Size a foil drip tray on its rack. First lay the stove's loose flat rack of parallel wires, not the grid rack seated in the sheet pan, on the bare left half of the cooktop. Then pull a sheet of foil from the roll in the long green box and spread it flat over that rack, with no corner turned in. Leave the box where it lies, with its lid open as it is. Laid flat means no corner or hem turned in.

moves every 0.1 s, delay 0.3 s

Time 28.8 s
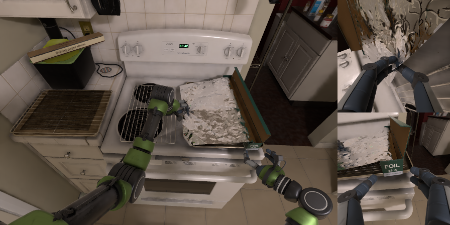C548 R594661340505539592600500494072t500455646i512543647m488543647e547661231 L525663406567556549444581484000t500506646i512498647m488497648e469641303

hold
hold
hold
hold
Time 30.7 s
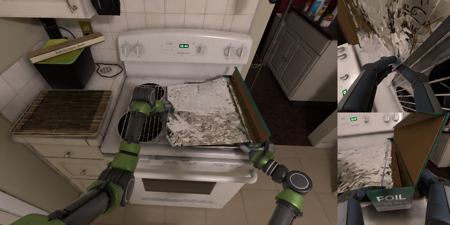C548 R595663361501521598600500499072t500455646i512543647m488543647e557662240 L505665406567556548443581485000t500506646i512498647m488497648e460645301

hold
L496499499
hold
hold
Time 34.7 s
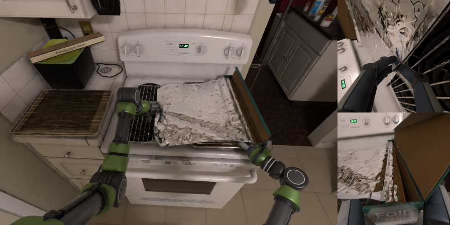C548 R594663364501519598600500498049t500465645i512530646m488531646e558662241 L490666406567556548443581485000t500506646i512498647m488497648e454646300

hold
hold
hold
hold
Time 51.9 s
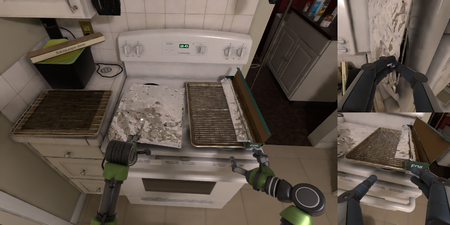C548 R576658335493545589596478518074t500454645i512544647m488545647e546660226 L465669362501550587499587450000t500504646i512495648m488496647e448662245

R435499520496485483500
R435499521496485483500
R436500523496485484500
R439502527496485484500
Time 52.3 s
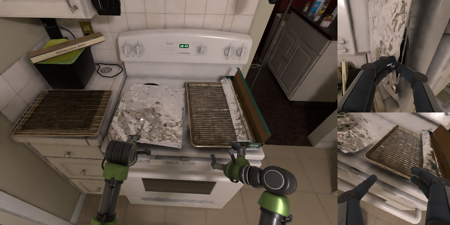C548 R556658341489552585586463534074t500454645i512544647m488545647e554660226 L465669362501550587499587450000t500504646i512495648m488496647e448662245

R445506534496486485500
R452510540496486485500
R460513541496488487500
R468515537497490490500
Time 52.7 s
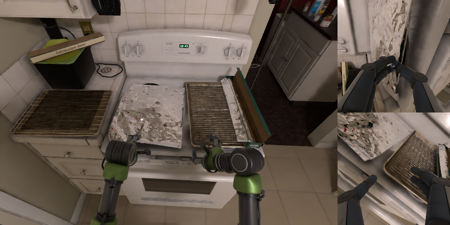C548 R536658348486558580572450548074t500454645i512544647m488545647e559662238 L465669362501550587499587450000t500504646i512495648m488496647e448662245

R478516528498493493500
R486517519 L500499499
R494512510
R497507504
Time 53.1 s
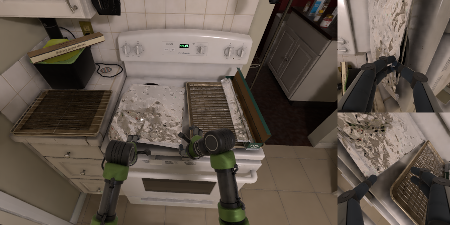C548 R523662361485563576557443559074t500454645i512544647m488545647e556661256 L465669362501550587499587450000t500504646i512495648m488496647e448662245

hold
hold
hold
Rt500499500
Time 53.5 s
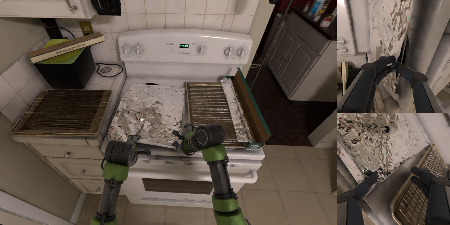C548 R519667366484564575553441562073t500454645i512544647m488545647e555660260 L465669361501550587499587450000t500504646i512495648m488496647e448662245

hold
hold
hold
R501500499t500499501
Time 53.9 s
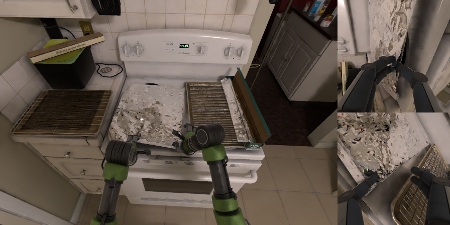C548 R519667366484564575553442562073t500454645i512544647m488545647e555660260 L465669362501550587499587450000t500504646i512495648m488496647e448662245

hold
hold
hold
hold
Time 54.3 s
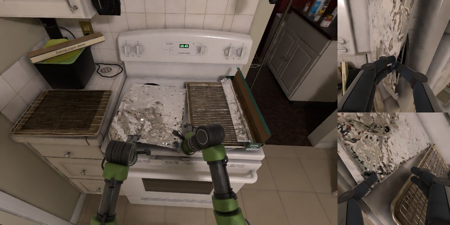C548 R519667366484564575553442562074t500453646i512544647m488545647e555660260 L465669362501550587499587450000t500504646i512495648m488496647e448662245

hold
Rt500500499
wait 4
R500500499
hold
hold
Lt500488494i500511495m500511495
Lt500496497i500504497m500504497
R500500500 Lt500505499i500496499m500496499
Rt500500501 Lt500508500i500494499m500493499
Lt500508501i500493500m500492500
hold
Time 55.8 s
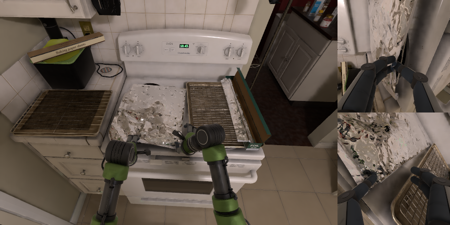C548 R519667366484564575553442562074t500454645i512544647m488545647e555660260 L465669362501550587499587450000t500504646i512495647m488496647e448662245

Rt500499500 Lt500502500i500498500m500498500
hold
Lt500499500
hold
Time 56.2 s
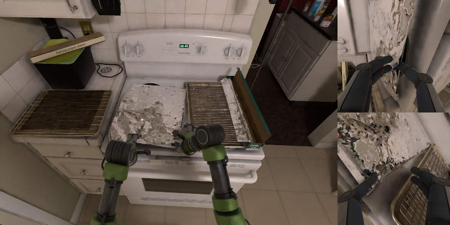C548 R519667366484565575553442562073t500455646i512544647m488545647e555660260 L465669362501550587499587450007t500513646i512489646m488489646e448662245

R500500499
Rt500498500
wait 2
L495499502499499500500
L490498505499497499500
L484497507498496499500
L482497508498494499500
Rt500497500 L480498508498493500500
L480498507499493500500
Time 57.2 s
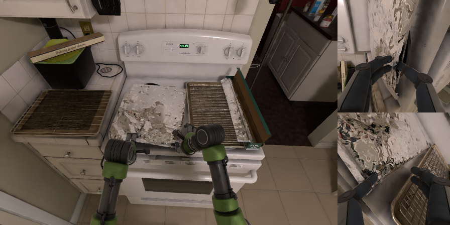C548 R519667366484564575553442562073t500455646i512544647m488545647e555660260 L463669363500550586500586450006t500512646i512489646m488489646e448662246

Rt500497499 L479499505499492500500
L479500504499491500500
L479500504499491500500
Rt500497500 L479500504499491500500
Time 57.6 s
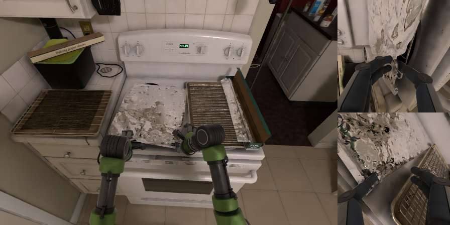C548 R519667366484564575553442562073t500455646i512544647m488545647e555660260 L458669365495552585503585448006t500512646i512489646m488489646e449662249

L480499504500491500500
L481499504500491500500
L486499503
hold
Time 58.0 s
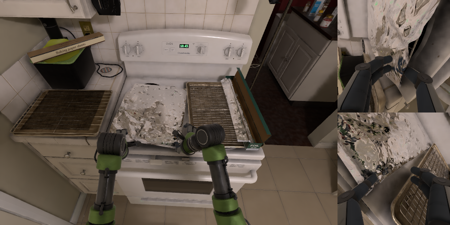C548 R519667366484564575553442562074t500454645i512544647m488545647e555660260 L450669367487553584509585448006t500512646i512489646m488489646e449662251

hold
Rt500497501
hold
hold
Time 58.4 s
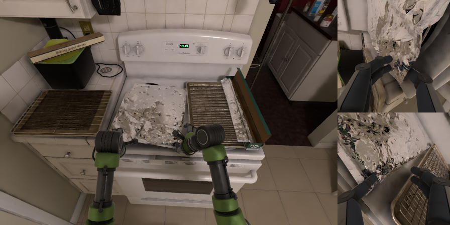C548 R519667366484564575553442562074t500454645i512544647m488545647e555660260 L446669368482553583512585448006t500512646i512489646m488489646e449662253

L496501498500497500500
L491502498500495500500
L487503497499493501500
L485503497500493501500
R500499500 L484503496500494501500t500501500
L484504495500495500500
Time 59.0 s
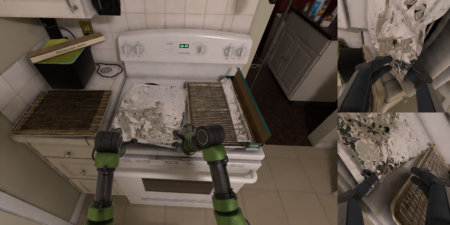C548 R519667366484564575553442562074t500454646i512544647m488545647e555660260 L444669368479553582514585449006t500512646i512489646m488489646e449662253

R500500499 L484503494500496500500
R500500499t500497499 L484503493500496500500
L484502493
L485501493500498500500
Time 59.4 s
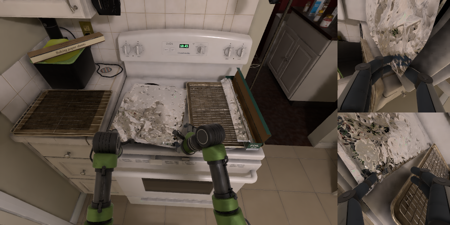C548 R519667366484565575553442562074t500454646i512544647m488545647e555660260 L440670367474553581516585449006t500512646i512489646m488489646e449662252

R500499499 L485500492
Rt500498500 L485500492
R500500499 L484499492
L484499492
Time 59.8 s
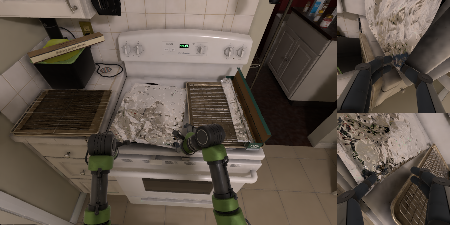C548 R519667366484564575553442562075t500453645i512544647m488545647e555660260 L434671365471553580518585450007t500512646i512489646m488489646e449662251

Rt500499500 L485499491
L485498491
L485498491
L482497490
